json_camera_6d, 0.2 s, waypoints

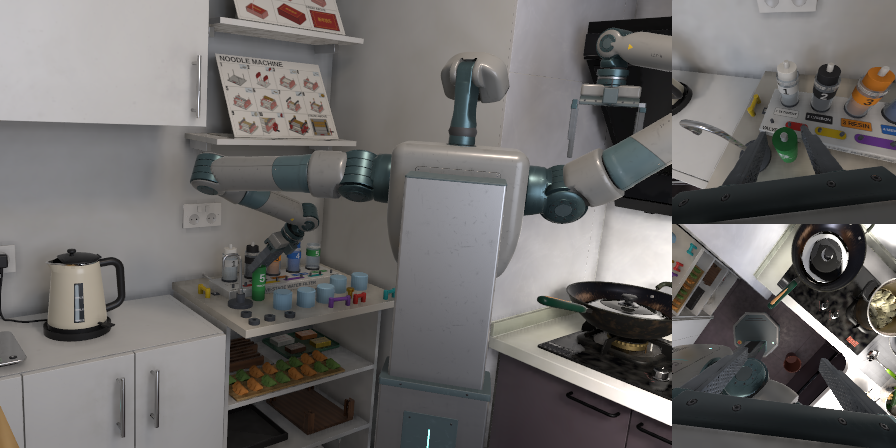R 642 -166 1471, -6 98 19, 93 13 -33, 128. L -252 137 1983, -63 61 48, 52 -13 85, 60. Base. Camera 651, 6 -98 -19
{"right": {"position": [0.642, -0.166, 1.471], "rotation": [0.351, -0.157, 0.923, 0.934, 0.125, -0.334], "gripper": 0.128}, "left": {"position": [-0.252, 0.137, 1.983], "rotation": [-0.581, -0.780, 0.231, 0.517, -0.134, 0.845], "gripper": 0.060}, "base": [0.000, 0.000, 0.000]}

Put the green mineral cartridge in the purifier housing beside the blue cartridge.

{"right": {"position": [0.642, -0.166, 1.472], "rotation": [0.351, -0.157, 0.923, 0.934, 0.125, -0.334], "gripper": 0.128}, "left": {"position": [-0.252, 0.138, 1.984], "rotation": [-0.581, -0.780, 0.232, 0.516, -0.133, 0.846], "gripper": 0.021}, "base": [0.000, 0.000, 0.000]}
